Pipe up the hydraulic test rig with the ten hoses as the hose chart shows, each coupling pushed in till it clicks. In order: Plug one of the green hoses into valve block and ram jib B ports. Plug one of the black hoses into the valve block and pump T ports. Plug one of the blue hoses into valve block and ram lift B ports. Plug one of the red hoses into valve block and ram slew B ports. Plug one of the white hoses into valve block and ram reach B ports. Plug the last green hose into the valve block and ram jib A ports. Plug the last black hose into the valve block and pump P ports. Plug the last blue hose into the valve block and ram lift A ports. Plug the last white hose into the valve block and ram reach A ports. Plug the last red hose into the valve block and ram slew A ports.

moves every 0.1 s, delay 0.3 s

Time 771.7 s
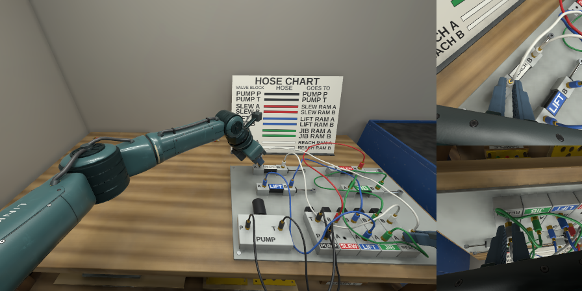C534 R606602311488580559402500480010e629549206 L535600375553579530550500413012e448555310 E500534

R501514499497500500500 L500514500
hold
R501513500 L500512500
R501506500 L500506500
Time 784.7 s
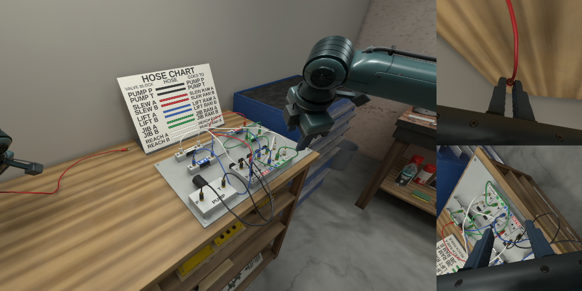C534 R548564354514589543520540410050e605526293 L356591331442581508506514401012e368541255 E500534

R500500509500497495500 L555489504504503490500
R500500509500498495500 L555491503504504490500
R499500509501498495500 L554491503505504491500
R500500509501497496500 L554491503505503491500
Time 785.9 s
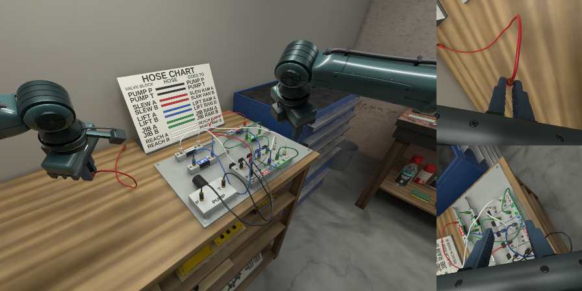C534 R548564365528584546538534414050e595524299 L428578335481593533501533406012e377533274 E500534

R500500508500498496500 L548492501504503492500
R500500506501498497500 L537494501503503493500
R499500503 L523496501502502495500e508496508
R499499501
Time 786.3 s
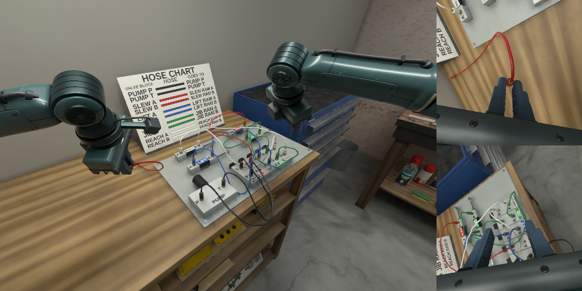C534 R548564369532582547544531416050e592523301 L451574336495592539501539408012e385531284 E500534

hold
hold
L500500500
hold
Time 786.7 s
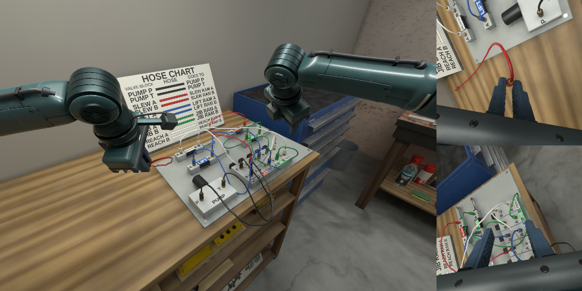C534 R547564370532582548546531417050e592523301 L457573336500591541501541409012e387530286 E500534

hold
hold
B500499503
B501496510
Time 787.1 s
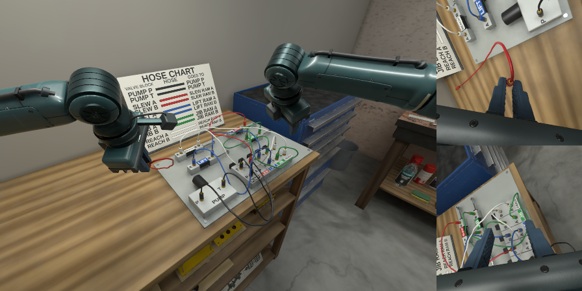C534 R547563370532582548546531417050e592523301 L457573336500591541501541409012e387530286 E500534

B502493519
B502490529
B502487538
R500500500 B503484547
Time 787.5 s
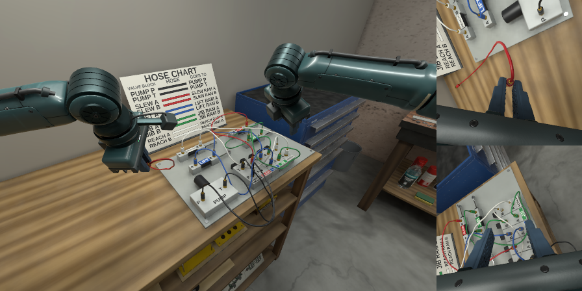C534 R547563370532582548546531417050e592523301 L457573336500591541501541409012e387530286 E500534

B505482554
B506479561
B506477566
B506476572
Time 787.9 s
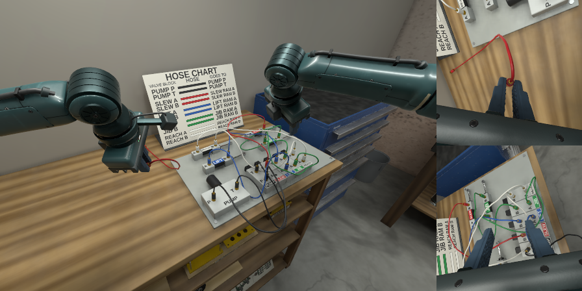C534 R547563370532581548546531417050e592523302 L457573336500591541501541409012e387530286 E500534

B506475576
B506474578
B507473580
B507472580
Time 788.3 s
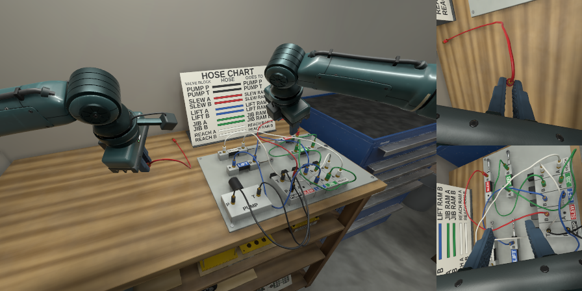C534 R547564370532582548546531417050e592523299 L457573336500591541501541409012e388530289 E500534

B507473579
B507474577
B507475574
B506477569
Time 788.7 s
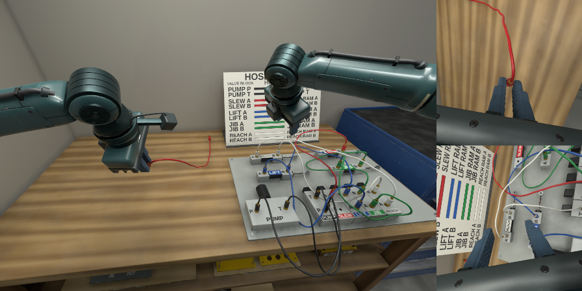C534 R547564370532582548546531417050e592523298 L457573336500591541501541409012e388530289 E500534

B505479563
B504481557
B504483550
B503485542
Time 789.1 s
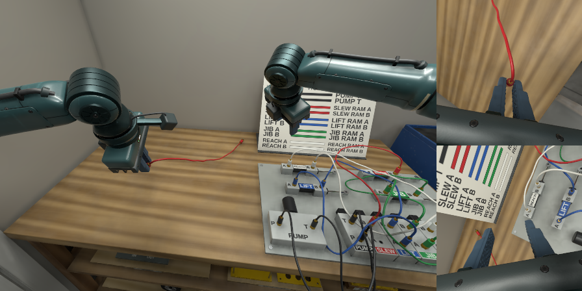C534 R547564370532582548546531417050e592523301 L457573336500591541501541409012e387530286 E500534

B502488534
B502492524
B501495514
B500498505
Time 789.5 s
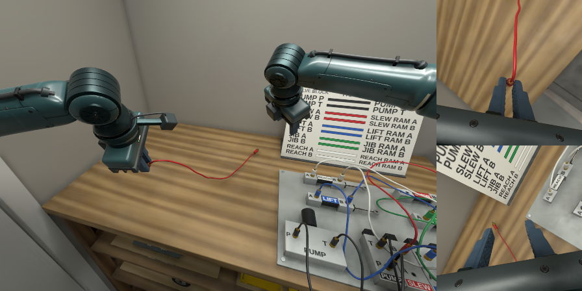C534 R547564370532582548546531417050e591523301 L457573336500591541501541409012e387530286 E500534

hold
hold
hold
hold
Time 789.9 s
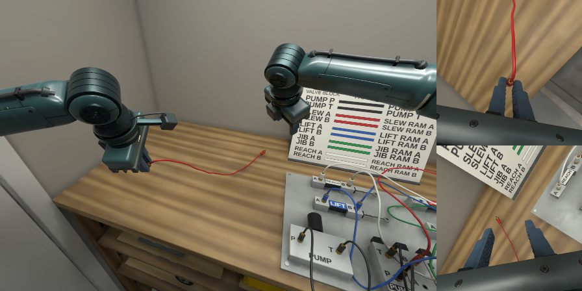C534 R547564370532582548546531417050e592523301 L457573336500591541501541409012e387530286 E500534

hold
R500505507500497497500
R499510515501494493500
R498516522501492490500
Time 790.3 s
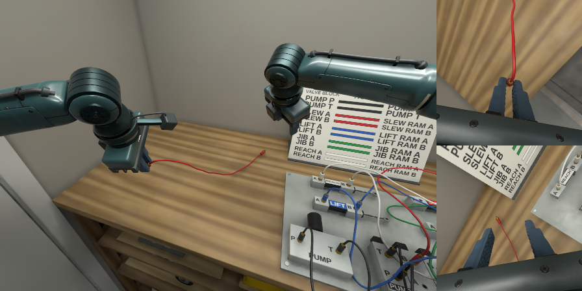C534 R547564370532582548546531417050e592523301 L457573336500591541501541409012e387530286 E500534

R499518527502490489500
R499520529502489488500
R498522528502489487500
R497524528502489487500
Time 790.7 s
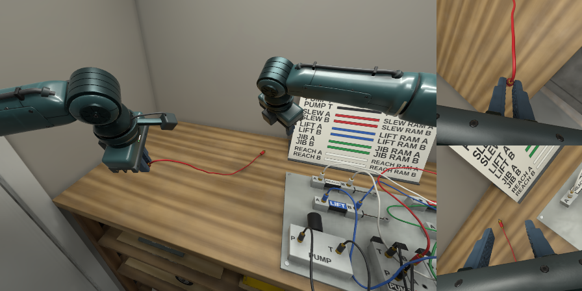C534 R547570379537576553559525423050e587526304 L457573336500591541501541409012e387530286 E500534

R498525529502489487500
R498528529502489488500
R497531528501489488500
R498536526501490489500e478519506
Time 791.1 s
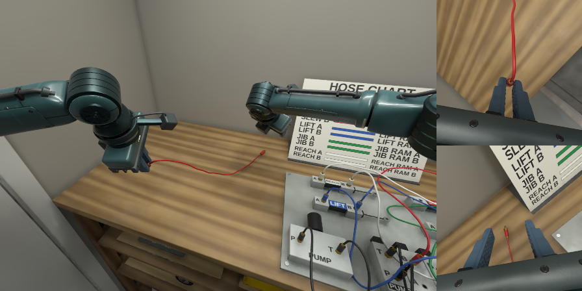C534 R546580392542567561574514434050e578532308 L457573336500591541501541409012e387530286 E500534

R498538522502491490500
R498533514502494493500
R499525506501497497500
R500513502
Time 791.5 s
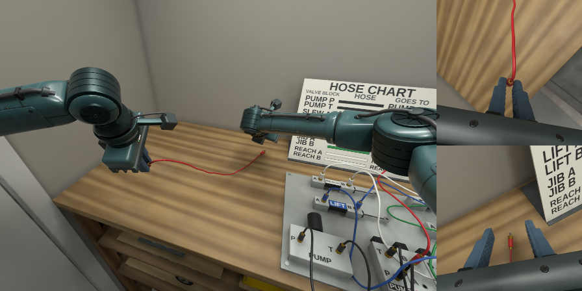C534 R545595403543559569584502446050e569541311 L457573336500591541501541409012e387530286 E500534

hold
R500500500
hold
hold
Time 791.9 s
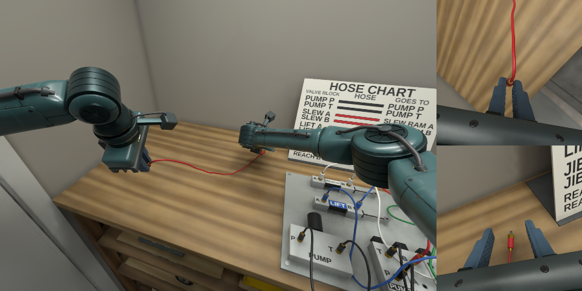C534 R544602405542557570586500448050e566546311 L457573336500591541501541409012e387530286 E500534

hold
R498509502500500500476
R496518503
R495523502500499500500
R497521501
R499518500
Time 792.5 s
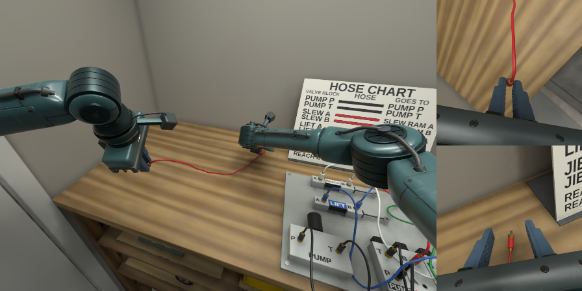C534 R544604405542557570586500448043e564549312 L457573336500591541501541409012e387530286 E500534

R500512499
R500507499
hold
hold
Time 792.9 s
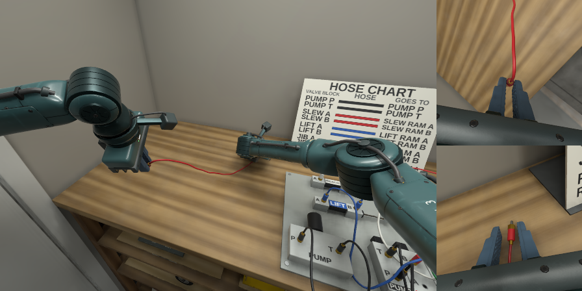C534 R543612406542557571586500449026e562553311 L457573336500591541501541409012e387530286 E500534

R500503500
R500501500
R500501500499500500474
hold
R500501500499500500500
hold
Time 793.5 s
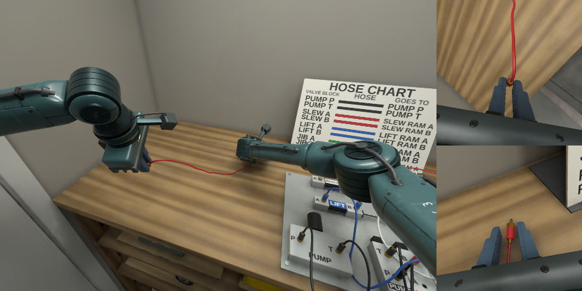C534 R543613406542557571586500449026e562553311 L457573336500591541501541409012e387530286 E500534

hold
hold
R500494497499501501500 L503499499500499499500
R498482494499502502500 L507498497500497498500
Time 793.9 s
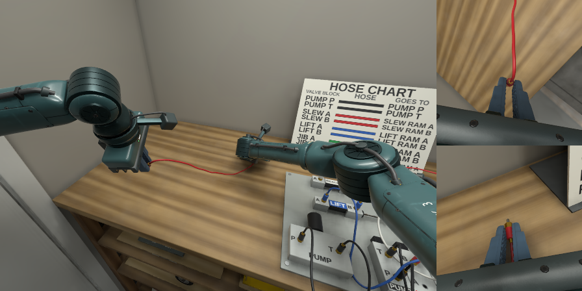C534 R543613406542557571586500449011e561553311 L457573336500591541501541409012e387530286 E500534

R496469489499504506500 L512497495500494496500
R496462482497507510500e520470499 L516495494501492494500
R498461479496509513500e521469497 L518495493501491494500
R500464479495510515500 L519495493500491494500
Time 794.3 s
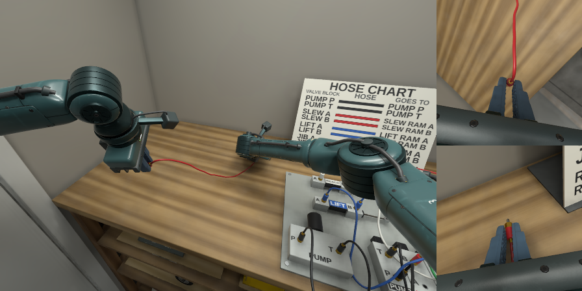C534 R542608404542559569585502447011e565548311 L459572336500591541505541409012e389530287 E500534

R502469479494511516500 L519495493500491494500
R502472480495511515500 L519494493501491493500
R502474480495510515500 L519495493501492493500
R503475481495510515500 L519495493500492494500
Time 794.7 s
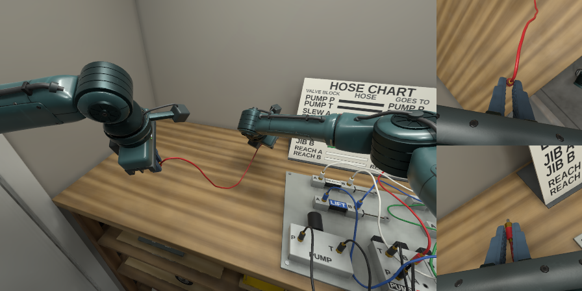C534 R542593396538569561577513438011e573538310 L466570333503591542519541411012e392528290 E500534

R503477481495511515500 L519495493500491494500
R503477481495511515500 L519495493501491494500e512493508
R503478481495510515500 L518495493501491493500e513493507
R503479482495510515500 L518495493501491493500e513495507
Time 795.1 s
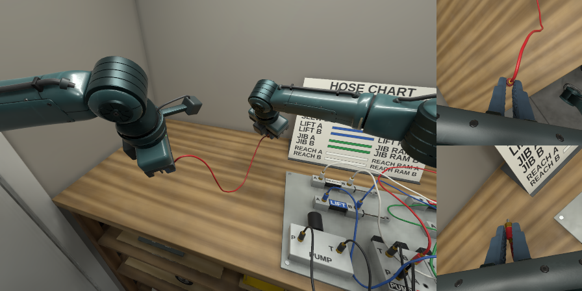C534 R543580386528582549560524424011e583532307 L475567330506590543536538415012e399526295 E500534

R504479482495511515500 L519495493500491494500e515496508
R503479482495510515500 L519495493500491494500e516496508
R503482484496509513500 L516495494501493494500e513495505
R502486488496507510500 L512496495501495495500
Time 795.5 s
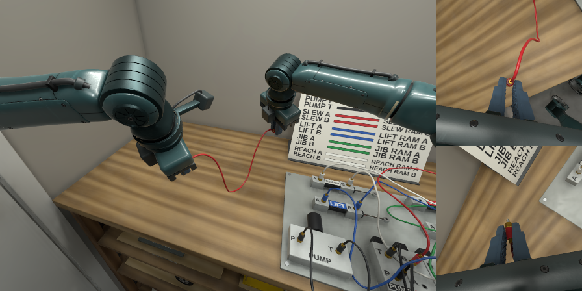C534 R544572379517590540544530415011e588530304 L482566327509589546550536421012e403525298 E500534

R501492493497504506500 L508498497500496497500
R500497498499502503500
hold
R500500500
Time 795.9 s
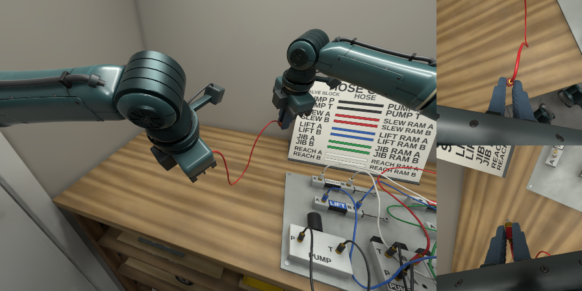C534 R545564372504594533526531408011e594528301 L489564324511587547561531427012e408523300 E500534

hold
hold
hold
hold
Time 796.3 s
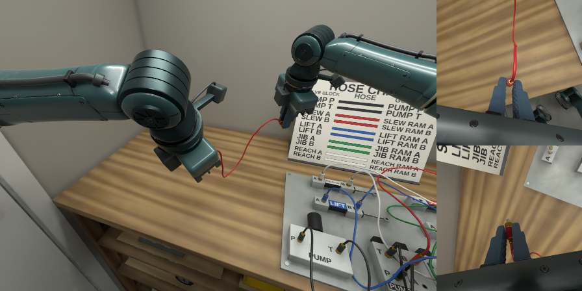C534 R545563371502595532523531408011e595528301 L490564324511587547563531429012e409523301 E500534

B500499499
B499496496
B498490491
B498484486
B497479482
B496475478
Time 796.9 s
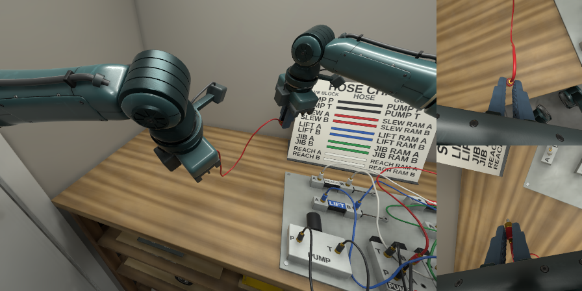C534 R546563371502595532524531408011e595528301 L490564324511587547563531428012e409523300 E500534

B495472475
B494469472
B493466469
B493465468
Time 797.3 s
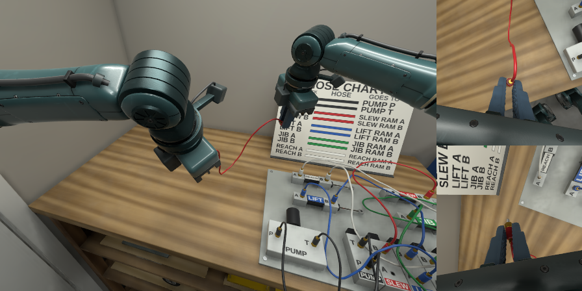C534 R546563371502595532524531408011e598528299 L490564324511588547563531428012e412523301 E500534

B494465468
B494465469
B494466470
B494468472
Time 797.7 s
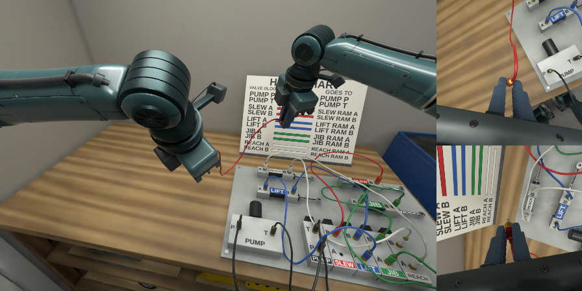C534 R545563371502595532524531408011e598528299 L490564324511587547563531428012e412523301 E500534

B495471474
B496475477
B497479481
B497484486
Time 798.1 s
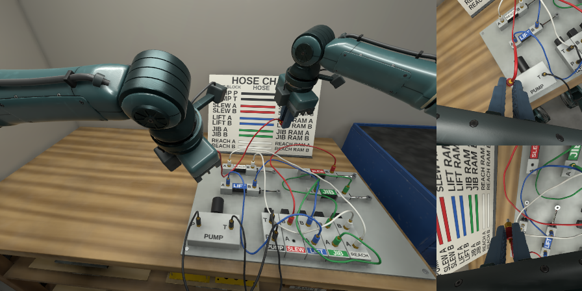C534 R545563371502595532524531408011e597528300 L490564324511587547563531428012e411523301 E500534

B498489490
B499495495
hold
hold
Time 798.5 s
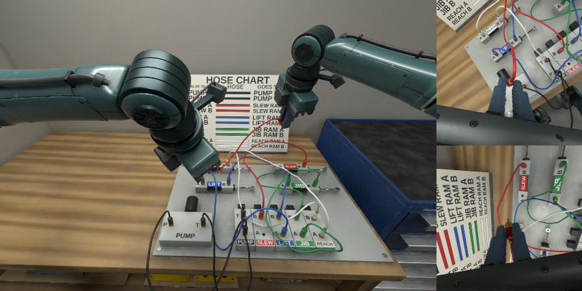C534 R545563371502595532524531408011e595528301 L490564324511588547563531428012e409523300 E500534

hold
hold
hold
hold
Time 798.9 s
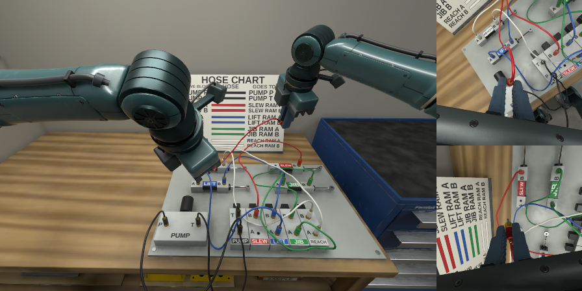C534 R545563371502595532524531408011e595528301 L490564324511587547563531428012e409523300 E500534

R501502501499502504500 L506502497500497498500
R502505501497504508500 L513503495500494496500
R503507501495505511500 L519505493501491494500
R503509502495506514500 L522507491501489492500
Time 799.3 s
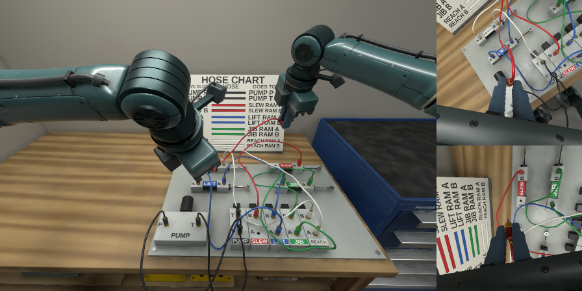C534 R545563371502595532524531408011e595528301 L490564324511587547563531428012e409523301 E500534

R503510503495507515500 L523508490501489492500
R504510502494508515500 L524509491501489492500
R503511502494507515500 L524510491501489491500
R503513503495507514500 L523512490501489491500
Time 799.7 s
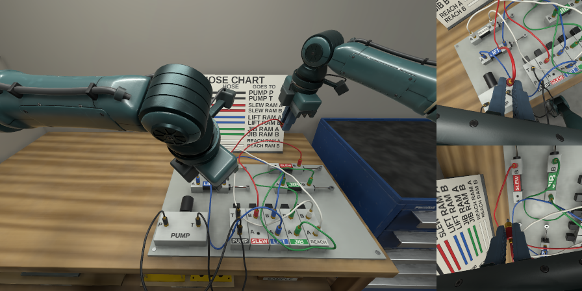C534 R547567372487596525510527404011e598533300 L499566320513586550576524439012e419523305 E500534

R503514503495507514500 L523514490501489492500
R504515502494507515500 L524516490500489492500
R504518503494507515500 L524520491500489492500e529510505
R504523503495507514500 L522525491501489492500e529513504
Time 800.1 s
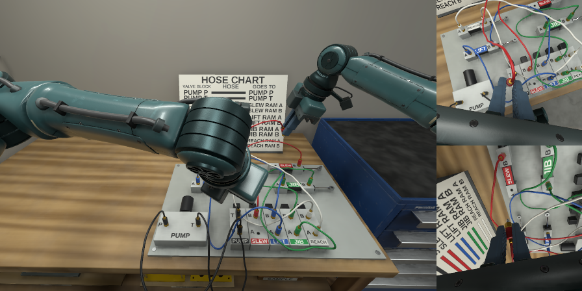C534 R548572373468593519494518402011e601540298 L509571316515583553587514453012e431526308 E500534

R503531503495507514500 L519530492501490493500e527516503
R503536503495507513500 L515533493500492494500
R502534502497504508500 L509529496500496497500
R501527500499502503500 L504522498500499499500
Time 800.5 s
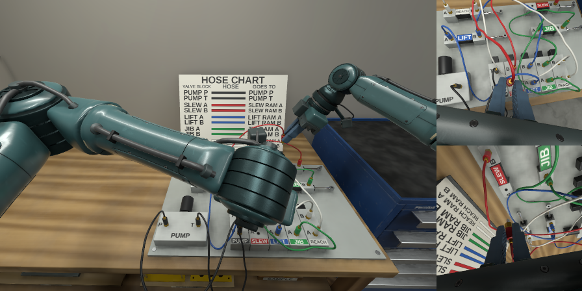C534 R549579374452587516482508402011e603546297 L518579313515581556594505467012e440530310 E500534

R500514499 L501511499
R500504500500500500500e501498499 L500503499
L500500500500500500500
hold
